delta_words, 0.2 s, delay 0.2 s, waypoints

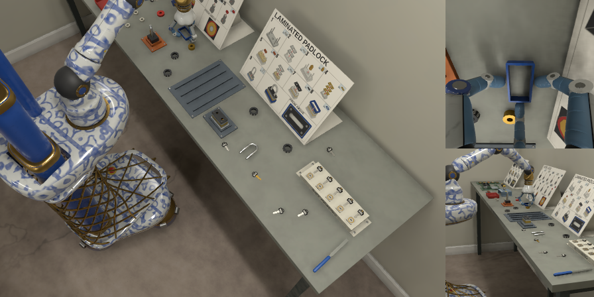R -162 1281 1286, -1 100 -2, 100 1 7, 54, tips 0 -34 137, 30 18 136, -30 17 136. Base. Camera 1285, 0 87 49, 100 0 0

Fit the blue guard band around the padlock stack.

R right 0 tipright 1 close 12t500505496i493496497m506497497 B500501500
